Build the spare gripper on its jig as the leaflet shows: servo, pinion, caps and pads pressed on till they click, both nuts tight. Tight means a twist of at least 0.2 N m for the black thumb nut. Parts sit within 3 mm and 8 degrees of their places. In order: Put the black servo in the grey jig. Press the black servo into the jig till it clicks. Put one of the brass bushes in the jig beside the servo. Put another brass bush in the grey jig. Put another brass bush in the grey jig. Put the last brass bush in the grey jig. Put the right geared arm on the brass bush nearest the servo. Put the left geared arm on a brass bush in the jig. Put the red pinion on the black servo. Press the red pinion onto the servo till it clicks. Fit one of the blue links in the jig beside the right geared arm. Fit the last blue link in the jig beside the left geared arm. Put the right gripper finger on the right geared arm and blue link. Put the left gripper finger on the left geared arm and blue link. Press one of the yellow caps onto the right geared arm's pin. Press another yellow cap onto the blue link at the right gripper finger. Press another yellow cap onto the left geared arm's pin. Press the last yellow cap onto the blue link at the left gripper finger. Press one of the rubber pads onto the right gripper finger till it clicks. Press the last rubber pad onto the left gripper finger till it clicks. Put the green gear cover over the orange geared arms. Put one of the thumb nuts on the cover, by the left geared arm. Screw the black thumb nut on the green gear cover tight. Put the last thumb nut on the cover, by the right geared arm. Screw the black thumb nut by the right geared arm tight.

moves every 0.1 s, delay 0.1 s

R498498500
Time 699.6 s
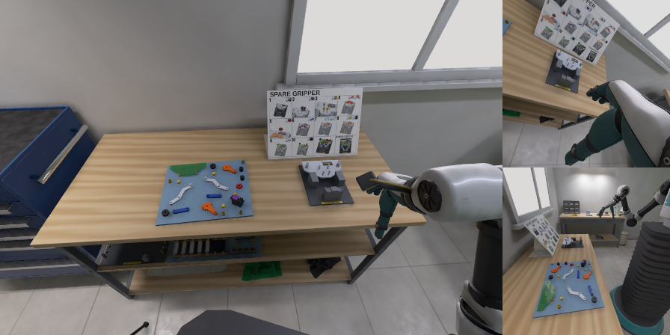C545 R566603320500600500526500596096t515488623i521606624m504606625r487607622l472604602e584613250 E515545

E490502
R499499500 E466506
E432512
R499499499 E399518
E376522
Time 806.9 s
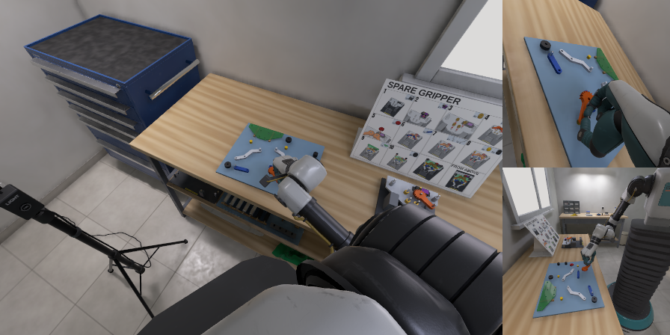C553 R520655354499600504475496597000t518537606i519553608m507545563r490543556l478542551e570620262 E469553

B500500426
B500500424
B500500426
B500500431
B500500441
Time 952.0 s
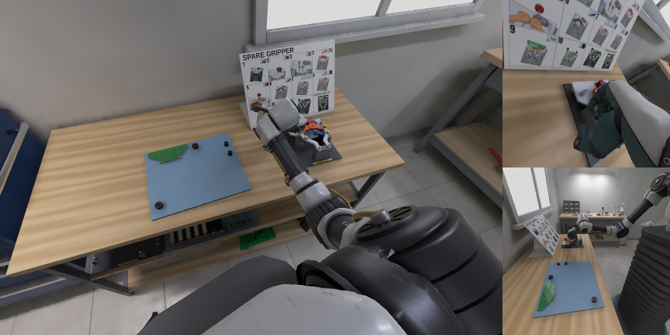C553 R528646398503600503548496588014t518526606i517567608m506543574r490541563l478540557e539618299 E469553

R442511493501501501500t499500500r500500502
R441513493501501501500
R442514493r500499501l500499501
R442516493500502500500r500499501
R444516493
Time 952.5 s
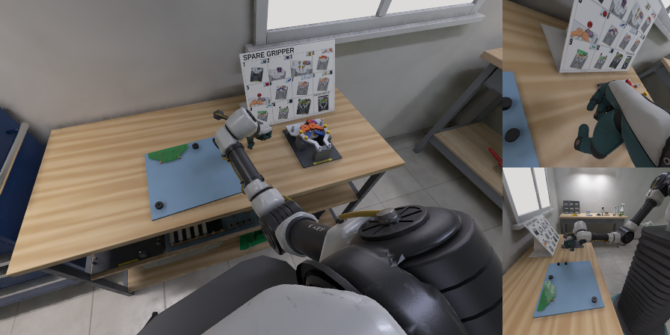C553 R495654395503600503550496587014t517526606i517567608m506543574r490541565l479540559e508616297 E469553

R451514494l500500501
R462511495501501501500
R479505496
hold
hold
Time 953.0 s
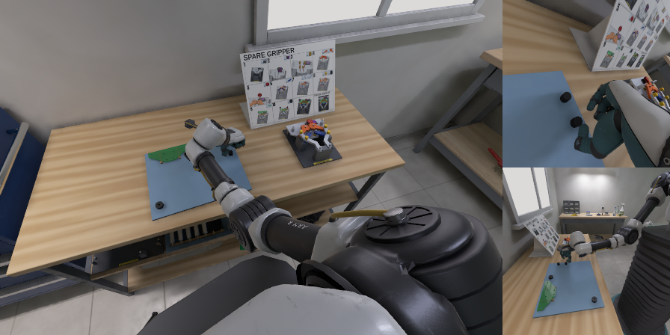C553 R477660393503600504552496585014t517526606i517567608m506543574r490540566l478539560e498612297 E469553

hold
R500499499
hold
hold
R500504499
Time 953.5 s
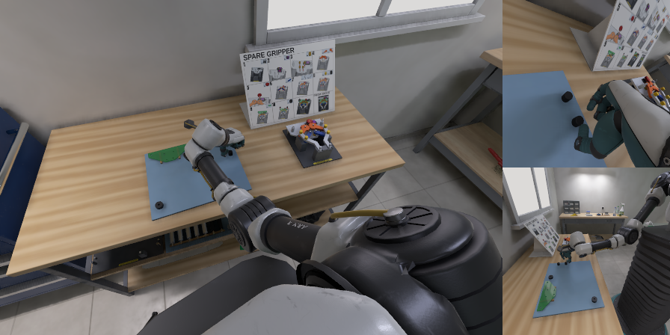C553 R477660393502600504552496585014t517526606i517567608m506543574r490540566l478539560e498612297 E469553

R500510500
R500512499
R500509499
R500506499
R500504499t501505500i501495500
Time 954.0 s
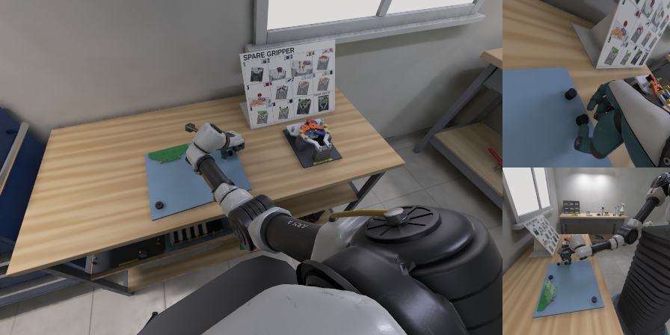C553 R477665393502600504552496585014t517526606i517567608m506543574r490540566l478539560e498611297 E469553

R499501499
R500501498i500495500
Rt500502500i500495500
Ri501495500
Rt499497500i500499500
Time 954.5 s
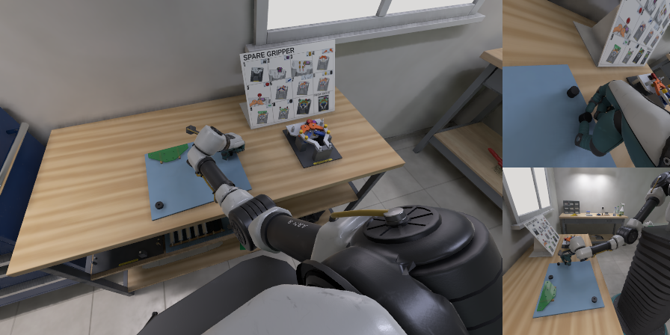C553 R477667393502600504552496585006t518531606i518562608m507543574r490540566l478539560e498611298 E469553

Rt500502498i501497498m500500499r500500499l501500499
Rt501508496i501493495m500500497r500500497l501500497
R499498499t502511495i502491494
R499494499t501509496m500500497r500500497l501500497
R499490499t501511496i502489496m500500497r500500497l501500498
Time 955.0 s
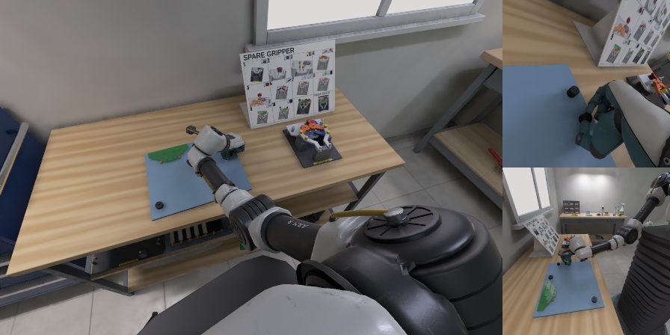C553 R477667393502600504552496585004t518532605i518560607m507544572r490540563l479540557e498611298 E469553

R500486499m500500497l500500498
R500485499m500500497r500500497l500500498
R500489499t501511495i502489494m500500497l500500498
Rm500500497r500501497l500501498
hold
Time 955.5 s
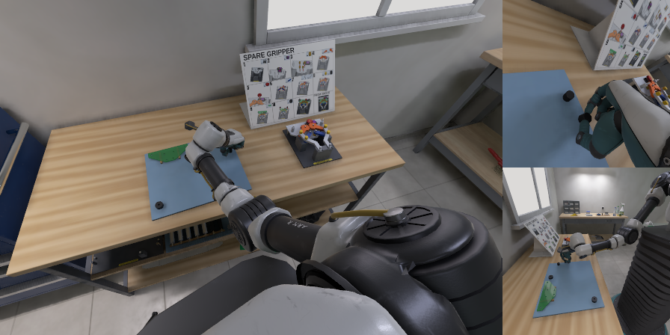C553 R477662393502600504552496585004t518533606i519559608m507544567r491540559l479540554e498612297 E469553

Rm500500497l500501498
Rt502508496i500491495m500501498r499501499
R507495499t501503498i499495497m500501498r499501498
R519491498500501500500l500501499
R535487498500502499500m500501499r500501499
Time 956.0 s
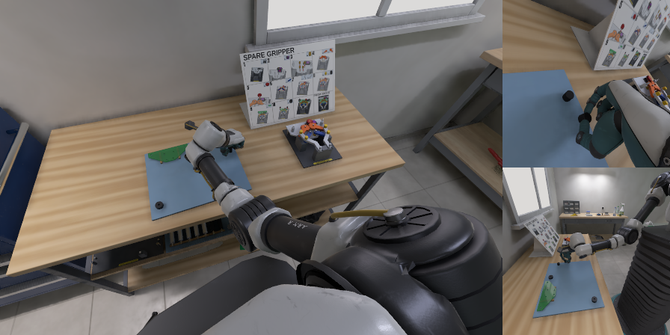C553 R478662393502600504552496585004t518533606i519559608m507544563r490541557l478541551e499612297 E469553

R548484497500503499500r500502500
R554481497500503499500
R556480497500503499500
R555481497499504499500t500504498i501494497
R556482497499504499500
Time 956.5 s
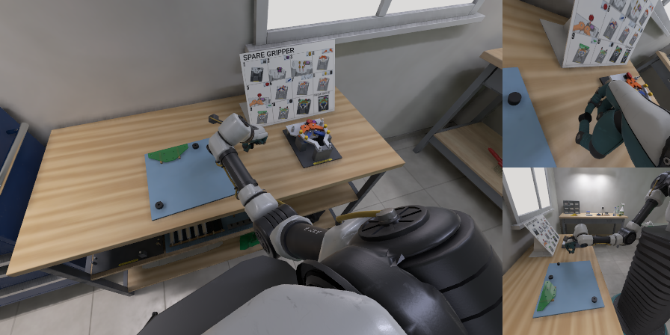C553 R503653392504600504556495583005t518533606i518560608m507545562r490543556l478542551e518619295 E469553

R556483498500504499500
R557484497500503499500
R558485497500504499500
R557486497500504499500
R557488497500504499500
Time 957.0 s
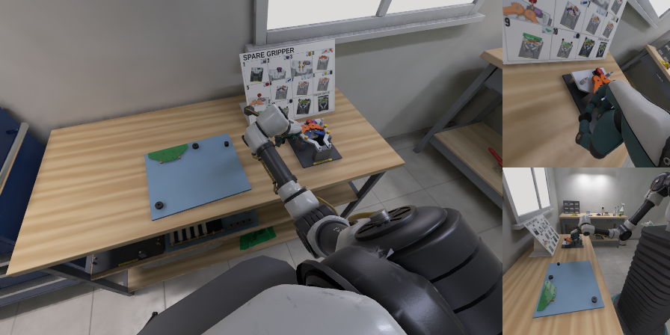C553 R529647391505600503561495579005t518533606i518560608m507545562r490543556l478542551e538620296 E469553

R557490497499503499500
R558494497499503499500
R559497498500504499500
R553502498500504499500
R542507498
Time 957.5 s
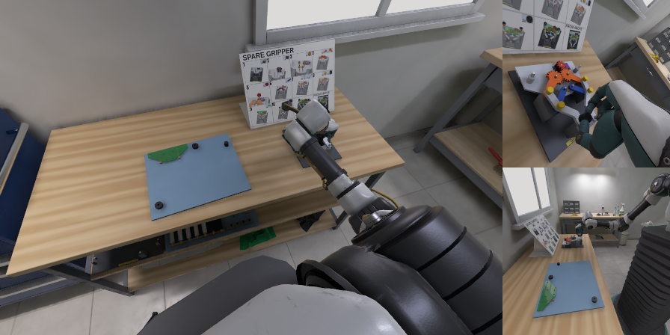C553 R562644390506600502566494575005t518533606i518560608m507545562r490543556l478542551e573607295 E469553

R527508498500501500500
hold
R502499500
hold
hold
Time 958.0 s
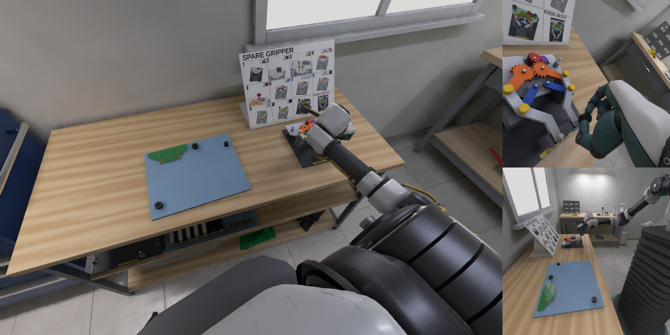C553 R571646390506600502567494574005t518533606i518560608m507545562r490543556l478542551e579603293 E469553

hold
hold
R499500499500500501500
R498502499500500502500
R499503499500500502500
R499503500
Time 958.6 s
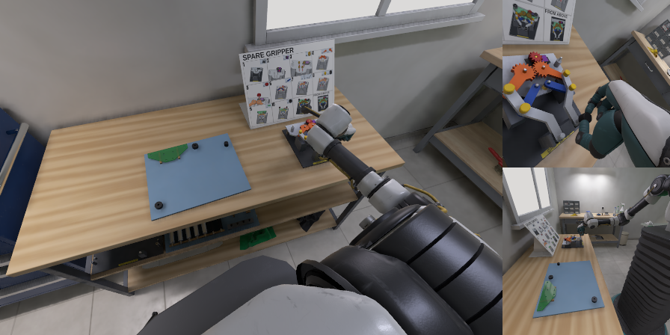C553 R571647390504600502567495574005t518533606i518560608m507545562r490543556l478542551e580603293 E469553

R499503500
R499505499
R499506499t501505497i501492496
R499498500t501507497i501490496
Rt500506497i501492496
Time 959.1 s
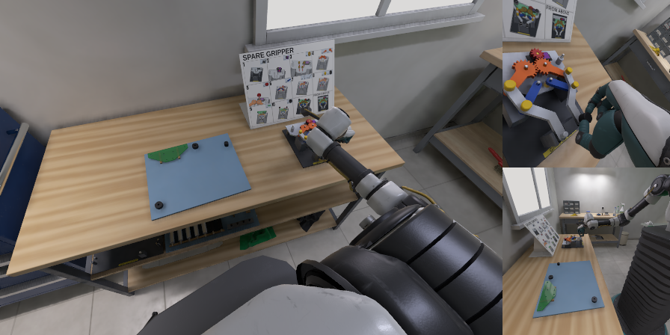C553 R571649390504600502567496574005t519532606i518560608m507545562r490543556l478542551e579604293 E469553

hold
hold
hold
hold
R500495499t500504498i501494497
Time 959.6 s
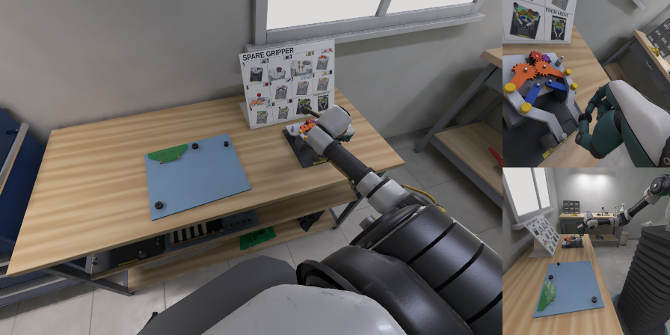C553 R571648390504600502567496574005t518532606i518560608m507545562r490543556l478542551e579604293 E469553

R500493498
hold
R499497499
hold
hold
hold
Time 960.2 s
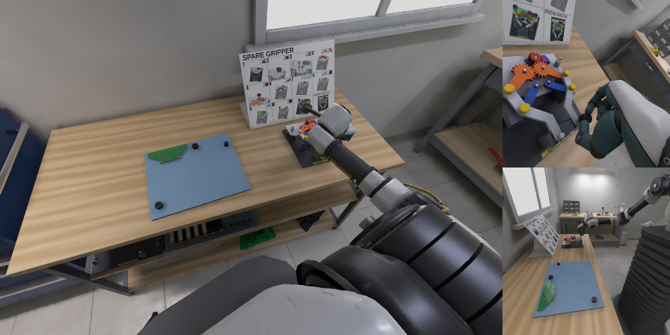C553 R571647390504600502567496574005t518532607i518560608m507545562r490543556l478542551e580602293 E469553

hold
hold
R499498500
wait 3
R499499499
R499500500499499499500
R499502500
R499503500
R498503499
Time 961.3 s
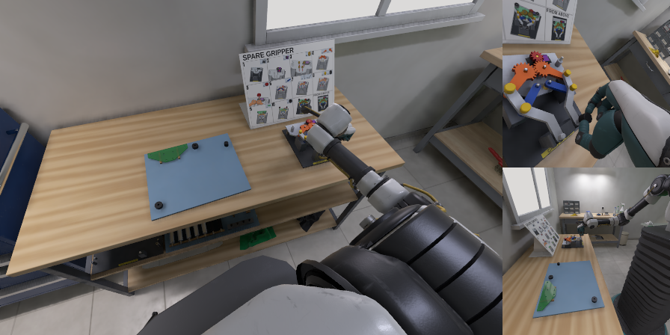C553 R571648390505600501567496574005t518532607i518560608m507545562r490543556l478542551e579604293 E469553

R499503499
R499505500
R499504500
R499502499
hold
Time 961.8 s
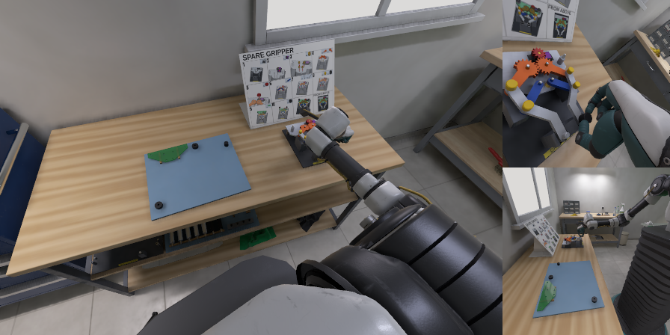C553 R571650390505600501567496574005t518532607i518560608m507545562r490543556l478542551e577605293 E469553

hold
hold
R499499500t500507496i501492496m500500501
Rt500508496i502491495
R499500500
R500502499
